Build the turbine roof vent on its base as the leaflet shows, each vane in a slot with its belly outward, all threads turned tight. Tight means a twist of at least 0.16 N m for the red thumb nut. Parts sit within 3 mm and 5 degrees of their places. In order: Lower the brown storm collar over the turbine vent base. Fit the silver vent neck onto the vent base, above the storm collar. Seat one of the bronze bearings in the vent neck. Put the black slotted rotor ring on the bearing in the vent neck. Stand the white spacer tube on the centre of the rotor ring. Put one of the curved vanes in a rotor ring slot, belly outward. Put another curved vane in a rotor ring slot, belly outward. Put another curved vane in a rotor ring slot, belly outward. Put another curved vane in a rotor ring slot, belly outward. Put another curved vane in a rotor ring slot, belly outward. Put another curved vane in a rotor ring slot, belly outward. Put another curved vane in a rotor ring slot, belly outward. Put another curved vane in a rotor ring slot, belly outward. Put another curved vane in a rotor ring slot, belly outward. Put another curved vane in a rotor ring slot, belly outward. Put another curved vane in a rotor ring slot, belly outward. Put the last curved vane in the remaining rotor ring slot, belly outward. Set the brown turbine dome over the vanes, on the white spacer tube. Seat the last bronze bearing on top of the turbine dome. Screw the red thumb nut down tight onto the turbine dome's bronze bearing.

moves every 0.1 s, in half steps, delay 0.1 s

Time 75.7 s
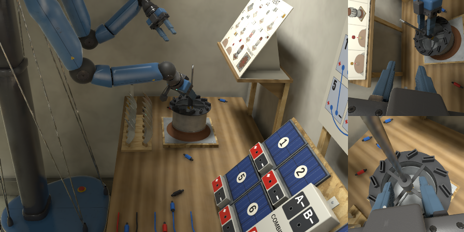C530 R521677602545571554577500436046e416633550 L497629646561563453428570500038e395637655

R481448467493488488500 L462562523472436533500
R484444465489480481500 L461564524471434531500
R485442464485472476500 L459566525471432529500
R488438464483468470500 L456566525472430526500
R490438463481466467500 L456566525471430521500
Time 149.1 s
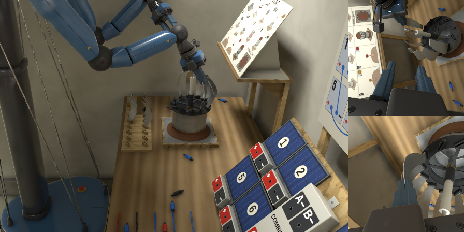C530 R535656589549587501416547525000e434623561 L502619642556559441450580533037e409633659

hold
hold
hold
R498504501498502501500
R497510502
R500510503
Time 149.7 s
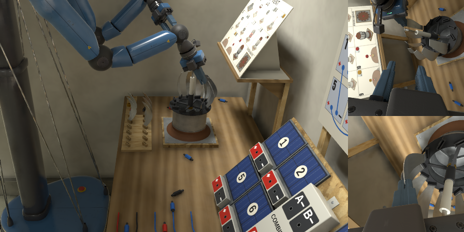C530 R535657590549587500416547526000e434623561 L502619642556559441450580533037e409633659

R498508501
R500510500
R500514500
R499510498
hold
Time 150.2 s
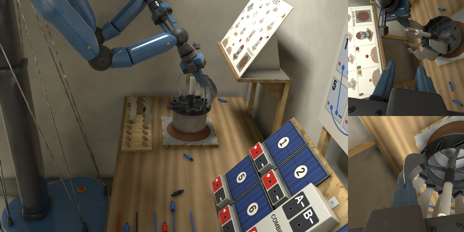C530 R535660590549587500416547525000e433623561 L502619642556559441450580533037e409633659

hold
hold
R500506500
R501512502500498500500
R510510507501486502500
R520502513501472504500
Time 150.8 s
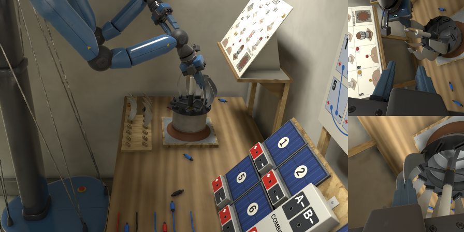C530 R536662590548587501415547524000e434623561 L502619642556559441450580533037e409633659

R521500515500466503500
R518498517500466500500
R513500518500466500500
R513498520500466500500
R513498520500466500500
